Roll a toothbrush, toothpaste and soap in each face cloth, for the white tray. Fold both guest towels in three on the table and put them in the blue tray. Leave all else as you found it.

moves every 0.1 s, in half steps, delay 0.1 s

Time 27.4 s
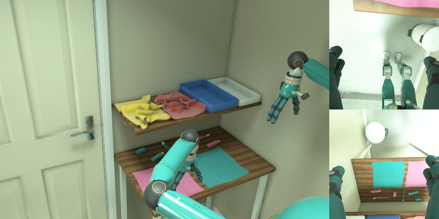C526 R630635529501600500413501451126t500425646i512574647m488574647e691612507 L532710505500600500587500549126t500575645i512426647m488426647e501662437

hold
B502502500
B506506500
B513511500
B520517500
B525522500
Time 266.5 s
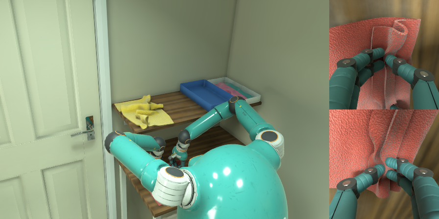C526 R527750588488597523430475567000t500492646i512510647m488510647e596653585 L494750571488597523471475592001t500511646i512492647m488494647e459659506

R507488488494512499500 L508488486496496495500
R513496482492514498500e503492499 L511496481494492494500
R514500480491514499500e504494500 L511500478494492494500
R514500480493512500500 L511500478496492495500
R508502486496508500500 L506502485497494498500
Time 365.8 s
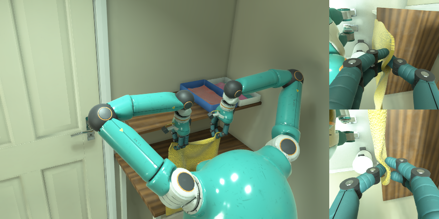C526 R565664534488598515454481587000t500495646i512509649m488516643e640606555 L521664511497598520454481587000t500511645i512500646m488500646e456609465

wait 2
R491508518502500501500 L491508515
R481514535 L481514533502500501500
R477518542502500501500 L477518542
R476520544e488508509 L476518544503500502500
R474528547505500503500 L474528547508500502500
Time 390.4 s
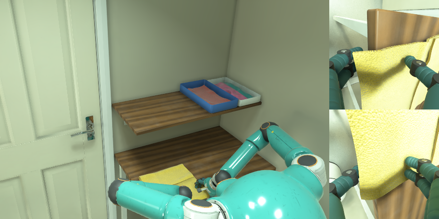C526 R559759546474584549460445573065t500458646i512541646m488541647e627667548 L513759521473582550460443571065t500542646i512459647m488459647e469679458

R508486491t500505500i500495500m500495500 L505482491t500495500i500505500m500505500
R504492493t500505500i500495500m500495500 L504490493t500495500i500505500m500505500
R503498495500500500500t500505500i500495500m500495500 L503498495t500495500i500505500m500505500
R502496497t500505500i500495500m500495500 L502498497t500495500i500505500m500505500
R503496495t500505500i500495500m500495500 L503496495t500495500i500505500m500505500
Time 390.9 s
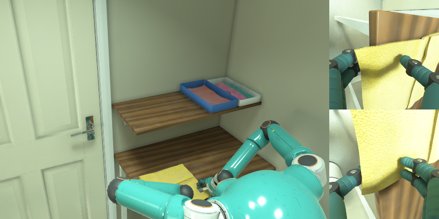C526 R560756544474583549460444573050t500466646i512534647m488534647e627665548 L514756519473582550460443572050t500534646i512467647m488467647e468677458

R503496495t500505500i500495500m500495500 L503496495t500495500i500505500m500505500
R503496495t500505500i500495500m500495500 L503496495t500495500i500505500m500505500
R503496495t500505500i500495500m500495500 L502496497t500494500i500505500m500505500
R503496495t500505500i500495500m500495500 L502496497t500495500i500505500m500505500
R502498497t500505500i500495500m500495500 L503498495t500495500i500505500m500505500
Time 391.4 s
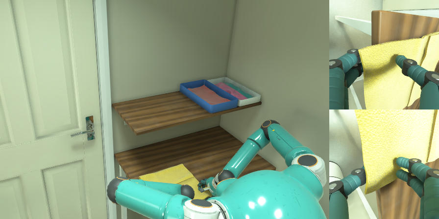C526 R561755542474583549460444573035t500474646i512526647m488527647e627664548 L514755517473582550460443572035t500526646i512474647m488474647e468677458

R502498497t500505500i500495500m500495500 L503498495t500495500i500505500m500505500
R503496495t500505500i500495500m500495500 L503496495t500495500i500505500m500505500
R503496495t500505500i500495500m500495500 L503496495t500495500i500505500m500505500
R503496495t500505500i500495500m500495500 L503496495t500495500i500505500m500505500
R503498495t500505500i500495500m500495500 L503498495t500495500i500505500m500505500
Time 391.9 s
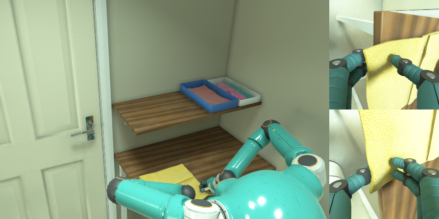C526 R562754541474583549460444573021t500481646i512519647m488519647e628664548 L515754516473582550460443572020t500519646i512481647m488481647e468677458

R503498495t500505500i500495500m500495500 L502498497t500495500i500505500m500506500
R503498495t500505500i500495500m500495500 L502498497t500495500i500505500m500506500
R502498497t500505500i500495500m500495500 L503498495t500495500i500505500m500506500
R502498497t500505500i500495500m500495500 L503498495t500495500i500505500m500506500
R502498497t500505500i500495500m500495500 L502498497t500495500i500506500m500506500
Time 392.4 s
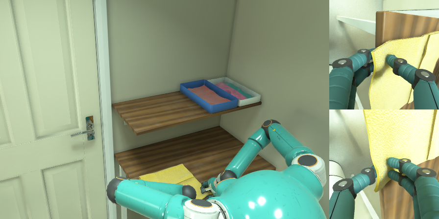C526 R562753540474583549460444573006t500489646i512512647m488512647e628664548 L516753515473582550460443572005t500511646i512488647m488489647e468677458

Rt500505500i500494500m500495500 Lt500494500i500506500m500506500
Rt500506500i500494500m500494500 Lt500493499i500507499m500507499
Rt500507499i500492499m500493499 Lt500498499i500508499m500509499
Rt500502499i500497499m500492499 Lt500494498i500505498m500505498
Rt500510495i500491496m500492496 Lt500482492i500513494m500514494
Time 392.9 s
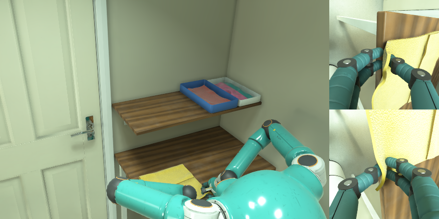C526 R563753540474583549460444573000t500492648i512510649m488508648e628664548 L516753514473582550460443572001t500510648i512491649m488492649e468677458

Rt500522488i500482491m500483491 Lt500471484i500521489m500521488
Rt500532480i500474486m500476486 Lt500465477i500527484m500527484
Rt500533478i500473485m500474485 Lm500527484
Rt500532479i500474486m500475486
hold
Lt500466478
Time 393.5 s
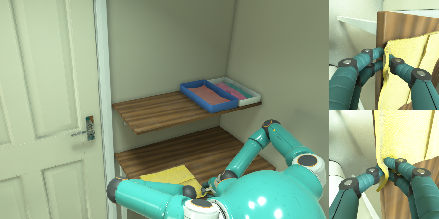C526 R563753540473583549460444573000t500495646i512507647m488506647e628664548 L516753514473582550460443572000t500509647i512492648m488495648e468677458

R498492503 L498492503e498486503
R494478510 L494478510497502498500
R488462521497500498500 L488462521493500496500
R485452529491500495500e504444500 L484454527490500494500
R481446535490500494500e504436498 L480448534488500493500
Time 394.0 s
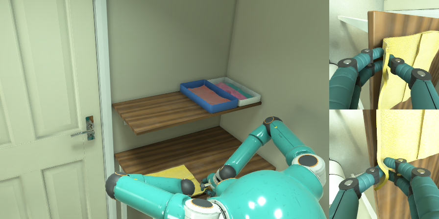C526 R561749542474584548460445573000t500495646i512507647m488506647e629660548 L515748517474584549459445573000t500509647i512492648m488495647e467672458

R476446540488500493500 L478444541488500493500
R473444549488500493500 L474442547488500493500
R470442554488500493500 L471444553488502493500
R465444558487500495500 L466446561489502491500
R462454564487500495500 L462454564489500491500
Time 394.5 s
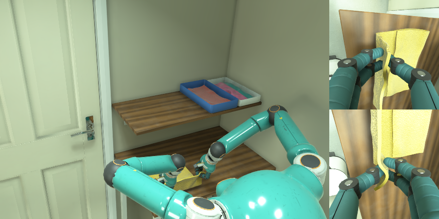C526 R554732555480590538456457579000t500495646i512507647m488506647e630645547 L508732530481590538457457579000t500509647i512491648m488495647e466659458

R461474565487500495500e473490495 L461474565489500491500e517482522
R460494567488498493500e462506498 L462496568488500493500
R464516565490498494500e456526499 L463518566490500494500
R467534559491500495500 L466534561491500495500
R469544556493500496500 L466544557494502494500
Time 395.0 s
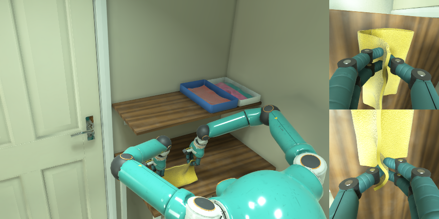C526 R544730572486595527454469583000t500495646i512507647m488506647e622645546 L498731547488595528454470583000t500508647i512491648m488495647e471657465

R472554551493500496500 L469554552494502494500
R473556545493500496500 L473554545493500496500
R479550539495500497500 L478550536495500497500
R487534525497500498500 L487534522497500498500
L493514508
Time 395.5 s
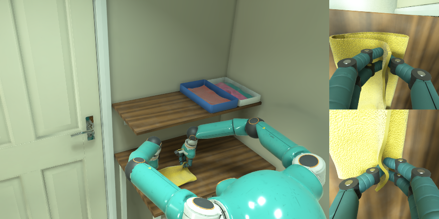C526 R538744584489597520453477585000t500495646i512507647m488506647e609660544 L491744559493597522453477585000t500508647i512491648m488495647e482668474

hold
L500500500
R500502500
hold
hold
